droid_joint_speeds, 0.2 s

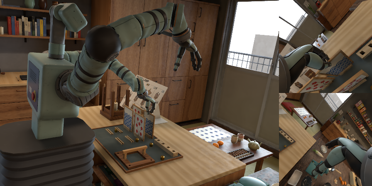R joints 36 129 -9 104 146 -82 41, 380 -409 525, 0 0 -100, 100 0 0, 81, tips 13 -10 103, 18 89 104, 3 89 105. L joints 94 36 -100 86 74 -65 105, 578 59 161, 0 0 -100, -100 0 0, 1, tips 13 -33 104, 18 -46 104, 4 -46 103. Torso joints 305. Base. Camera -251 -1069 664, 53 80 -27, 84 -53 8

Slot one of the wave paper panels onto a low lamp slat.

[0.01, 0.00, -0.01, 0.00, 0.00, 0.00, 0.00, 0.00, 0.000, 0.000, 0.000, 0.000, 0.000, 0.000, 0.000, 0.000, 0.000, 0.16, 0.11, 0.07, 0.11, 0.23, -0.12, -0.08, 1.00, 0.000, 0.000, 0.000, 0.000, 0.000, 0.000, 0.000, 0.000, 0.000, 0.000, 0.000, 0.000, 0.00]
